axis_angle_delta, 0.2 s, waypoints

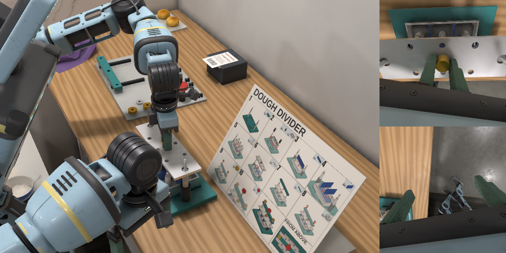R 469 -363 1058, 0 0 -100, -64 -77 0, 110. L 487 46 961, -1 0 -100, 26 -97 0, 23. Base. Camera 577 -953 1789, -2 79 -61, 100 2 -1

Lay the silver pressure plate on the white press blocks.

right position: 0.0 0.0 0.0
left position: 0.0 0.0 -0.8; gripper: 0.0
base: 0.0 0.0 0.0
